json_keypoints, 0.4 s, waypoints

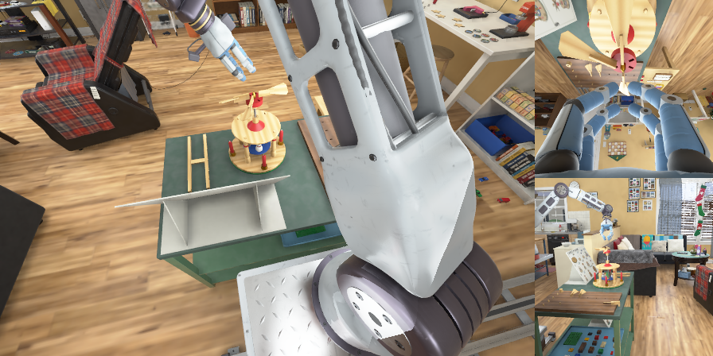R 840 102 374, 6 -56 -82, 100 9 1, 12, tips 18 -14 146, 18 14 146, -18 14 147, -18 -14 146. Base. Camera 230 174 703, 55 -13 -82, -22 -98 0
{"arm": {"points": [832.9, 169.0, 473.4, 824.6, 100.0, 374.3, 856.2, 103.0, 374.7], "thumb": [18.4, -14.1, 146.0], "index": [18.4, 13.6, 146.4], "middle": [-18.4, 13.9, 146.8], "ring": [-18.4, -13.8, 146.3]}, "base": [0.0, 0.0, 0.000]}

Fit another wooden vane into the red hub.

{"arm": {"points": [833.1, 169.2, 472.4, 824.6, 100.1, 373.4, 856.5, 103.0, 373.8], "index": [18.4, 13.9, 146.5], "middle": [-18.4, 14.2, 146.9], "ring": [-18.4, -13.9, 146.2]}, "base": [-0.3, -6.8, 0.000]}
